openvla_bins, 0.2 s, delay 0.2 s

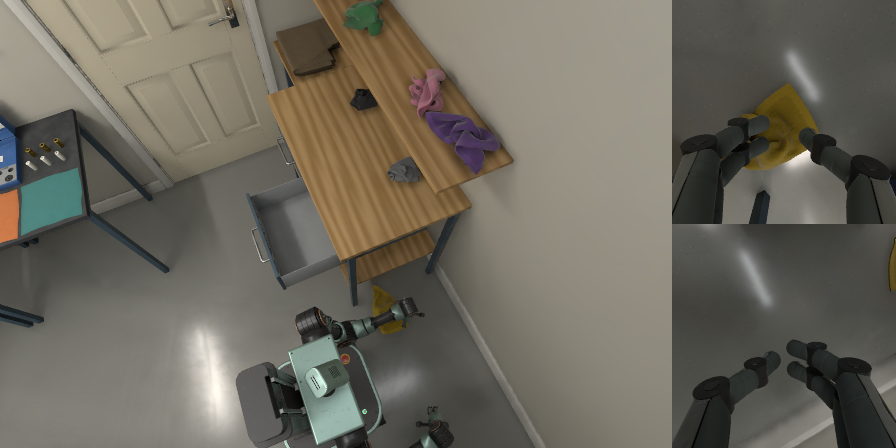R 418 834 1672, 10 19 98, -4 -98 20, 5, tips 0 -12 145, 12 11 146, -12 10 146. L 350 470 1950, 10 41 91, -24 90 -37, 28, tips 0 23 146, 12 -22 147, -12 -22 147. Base. Camera 2148, -6 -44 -90

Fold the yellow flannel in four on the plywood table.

128 128 128 128 128 128 11 128 128 128 128 128 128 128 128 128 129 132 135 125 116 102 57 128 128 128 128 128 128 128 128 128 128 128 128
